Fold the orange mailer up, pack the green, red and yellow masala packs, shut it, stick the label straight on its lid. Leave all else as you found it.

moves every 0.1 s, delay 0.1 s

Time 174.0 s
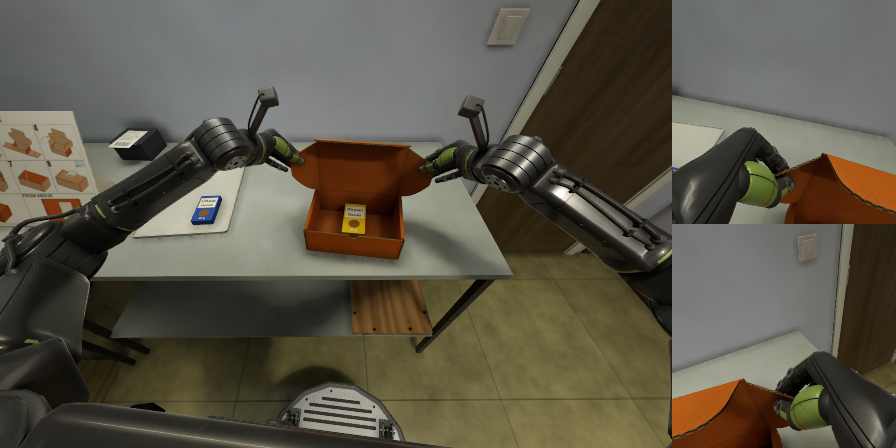C549 R554582367447571546565500576000t515541624i523553625m504554625r487554622l472551610e618572276 L480582375562571533547500412000t514459624i518448625m504447625r487448622l472451609e401574297 E506549

R488499492500527501500 L510499489500473500500
R488500493500526500500e467503529 L510499489500475500500
R488500493500523500500e468500526 L511499490499479500500
R488500494500517501500 L511499491499485499500
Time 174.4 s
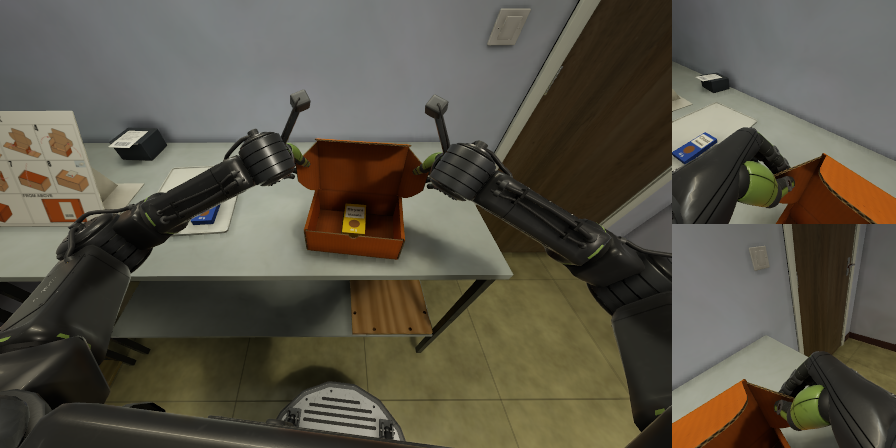C549 R550582363471571565591499542000t513541624i517553624m503554625r487554622l472551610e603575289 L484582370543571556579501439000t515459624i519447625m504447625r487448622l472451609e418578306 E506549

R488500495499511501500 L511500492500491499500
R489500496 L510499493500496500500
R489500498t506531484i503483492 L511499495
R489500499 L511499496i501520491r500502499e508497504
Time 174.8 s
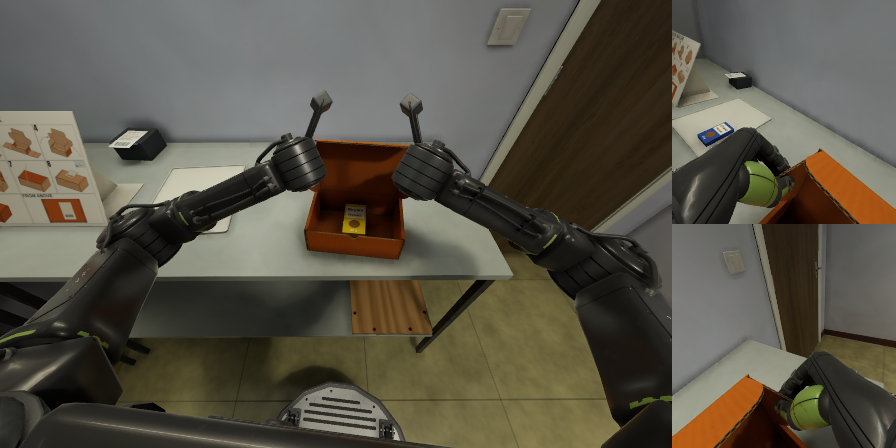C549 R546582362480571568596500529000t514542624i516554625m503553625r487551621l472551610e596575293 L487582368536571561586500449000t516459624i519446625m504448625r488450621l472451609e425578309 E506549

R490500500500500500500 L510499497
R491499500t502531484r500500501 L509499498
R492498500t500530484i497482492m501493496r500499500 L508499498t502470485i501522490r500501500
hold
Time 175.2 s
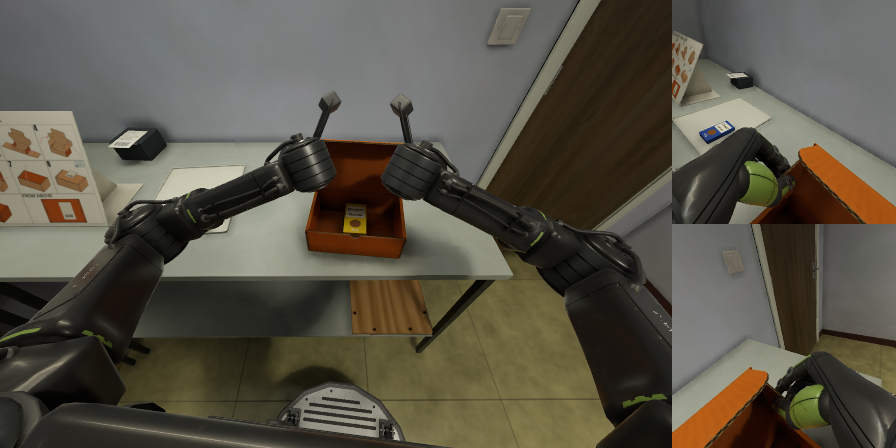C549 R543582362481571568596499527000t519542624i523556626m503552625r488548620l472551610e593575295 L490582368535571561587500450000t517459624i519445626m504448625r488452620l472451609e427577310 E506549

Lt501471485i501521490
R494499499
Rt497530485m501493497
Lt500471485i501524489r501501500
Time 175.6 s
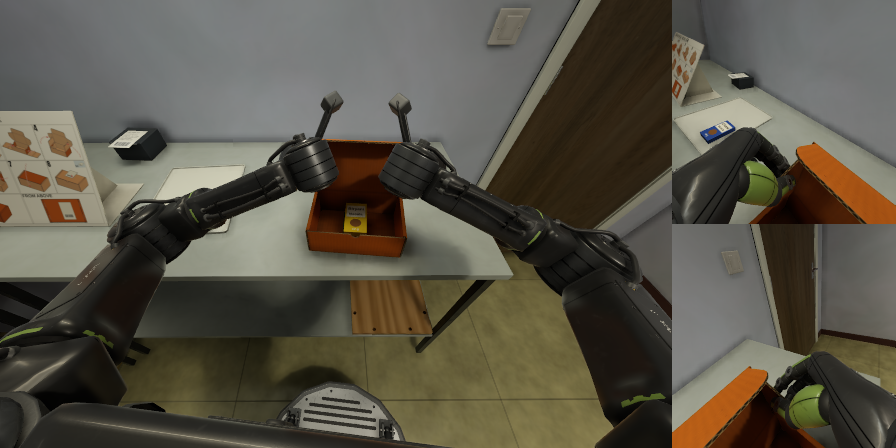C549 R543582362482571568596499527000t520542624i526556626m504552624r488548620l472551610e593575295 L490582368535571561587501450000t517458624i519444626m504447625r488453620l472451609e427577310 E506549

Rt497523490i495485494m501495498 Lt500478490i501520492m500506497r500501500
R496499499t498508497i498495498m500498499 L504499498t500492497i501506498m500502499r500501500
R497499497t500499500i500501500m500501500r500501500l500501500 L503499497t500501500i499499500m500499500r499498500l500499500
R499499496t500496500i502503500m499503500r500504500l500504500 L500499496t500503500i499497500m500496500r500496500l500496500
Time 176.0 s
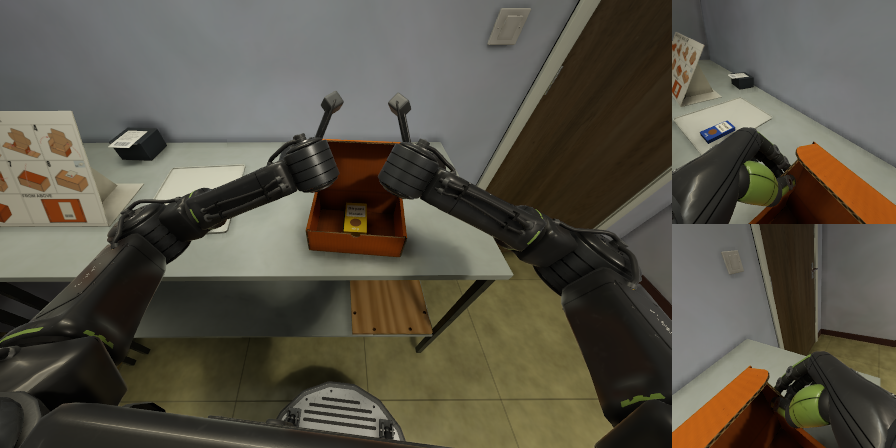C549 R543582362481571568596499527000t520542624i524557626m504553625r488548620l472551610e593575295 L490582367535571561587501450000t517459624i519443626m504447625r488454620l472451609e427577310 E506549

R502499495t500495500i502504500m500505500r500506500l500505500 L496499495t499505500i499496500m500495500r500494500l500495500
R505499494t497488500i499508499m500511500r500514501l500513500 L493500495t499512500i501492499m500488500r500485501l499485500
R507498494500497500500t496493500i497503499m500507500r500509501l500510500 L492500497500502500500t499507501i501496499m500493500r499491501l500492500
R509498497500494500500t496489500i496510499m500512500r500510501l500513500 L491499500500505500500t499511501i502492499m500490500r499482501l500485500
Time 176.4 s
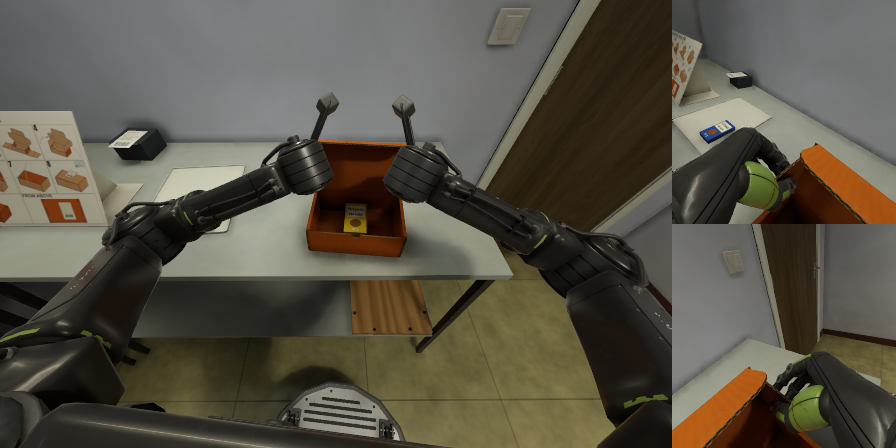C549 R544582360480571568596500529009t520536624i526563626m504559625r488554620l472557610e595576294 L488582366537571561586500448010t517464624i518438626m504441625r488446620l472445609e425578309 E506549

R510499500500492500500t497493500i497504500m500507500r500508500l500510500 L490498502500509500500t499507500i502495500r500486500
R512497500500489500500i498503500m500505500r500509500l501507500 L488497503500511500500r501487500l500491500
R514494499500487500500r500510500e528494481 L486495503500513500500i501499500r501497500
R516489495500487500500t499499500i499499500r500504501e530491479 L484489499500513500500r500502501
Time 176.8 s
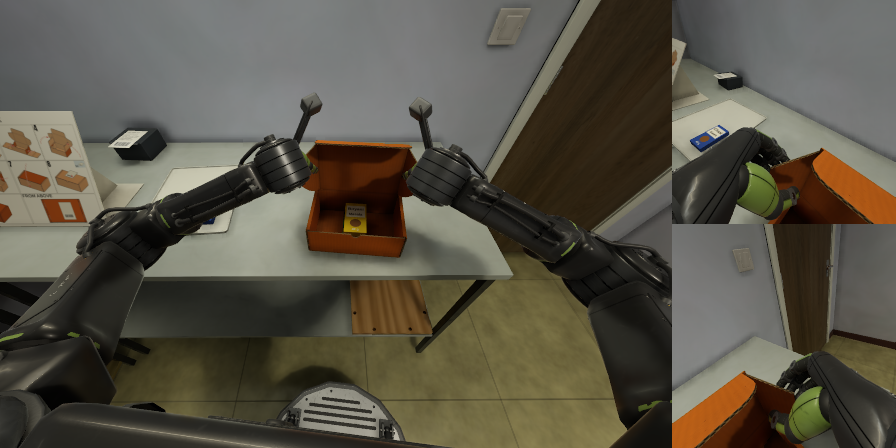C549 R549582360470571564590500543029t516526624i522569625m504569625r488568621l472571610e606575286 L484582367545571555577500437029t515475624i521431626m504431625r487427621l472430609e413577304 E506549

R516485490501487500500r500500501e529490477 L482484495500513499500r500504500
R516484489501485501500 L482484494501515499500r500503500
R515486493501483502500r500498500 L483486497501517498500
R514492502502479504500 L487492505501521495500
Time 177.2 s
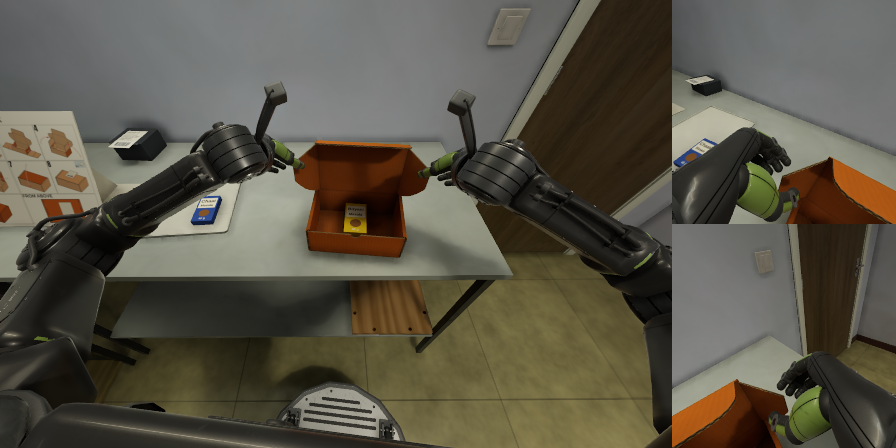C549 R556576357456570556579501561029t515525624i521569625m504569625r488570622l473571610e619571275 L477576366556570544562500421029t515475624i521431625m504431625r488430621l472429609e399574296 E506549

R512499511503474505500 L491499514501526493500e474494477
R511504517503471507500 L493503520502528492500
R511505519504471508500 L494505522502529491500
R511505519504473508500 L494505521502527491500
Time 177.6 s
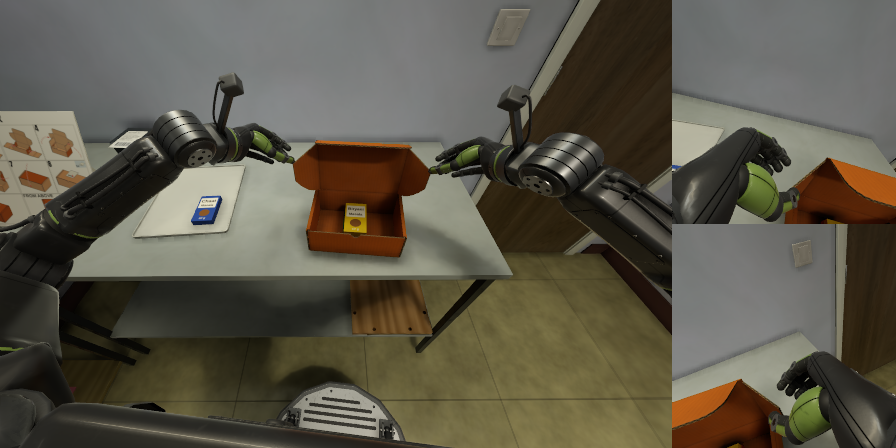C549 R560576361431563536549504587029t515525624i521569625m504569625r488570622l473571610e626570264 L474576371576563518526496404029t515475624i521431625m504431625r488431621l472429609e391572289 E506549

R510504519504475507500 L495504520502524492500
R507505518504476508500 L497505519502523492500
R505507516503477510500 L500507517501524490500
R501509512503479511500 L503509512500522488500
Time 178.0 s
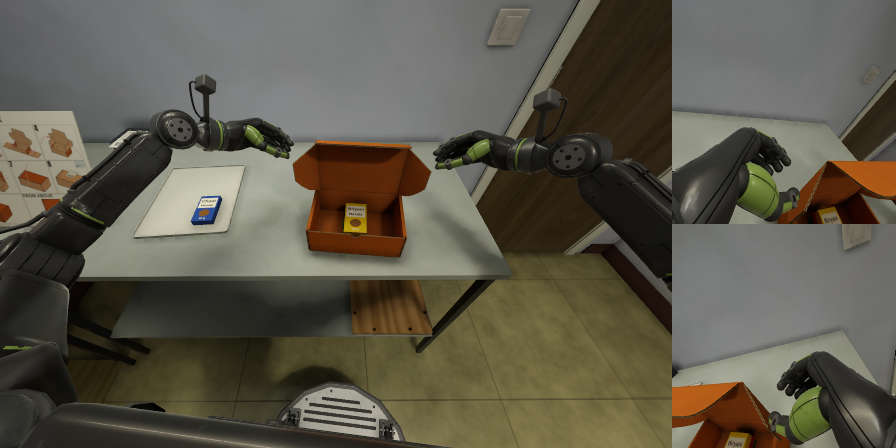C549 R563578369415552510513502599029t515525624i521569625m504569625r488570622l473571610e622574270 L472578379585552489489498401029t515475624i521431625m504431625r488431621l472429609e399576295 E506549

R497509507503483512500 L506509506499517487500
R495508503501488511500 L506508501498511489500
R495505500500493509500 L505506499499507492500
R496502498500496505500 L503503498500504496500
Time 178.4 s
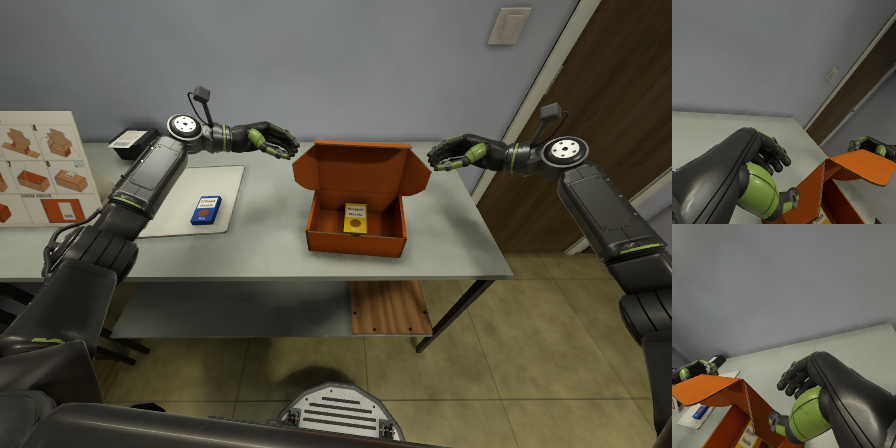C549 R562581371407537491490500600029t515525624i521569625m504569625r488570622l473571610e613581276 L474581381588536468466500406029t515475624i521431625m504431625r488431621l472429609e410581300 E506549

hold
R499499499 L500499499500500500500
hold
hold
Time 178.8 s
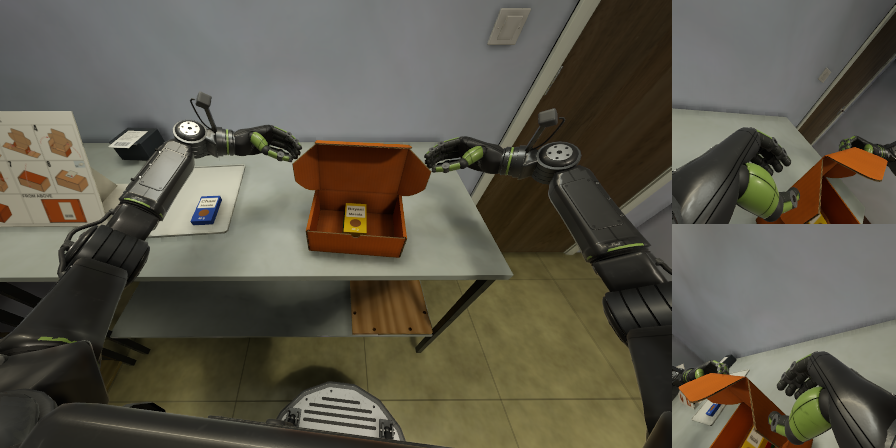C549 R561582371407534489488500599029t515525624i521569625m504569625r488570622l473571610e612581277 L475582381588534466464500407029t515475624i521431625m504431625r488431621l472429609e411581301 E506549

R498499501500498500500 L502499498500501500500
R495499502500496500500 L505499498500502500500
R490499503500494500500 L509499498500503500500
R486499504500493500500 L513499496500504500500
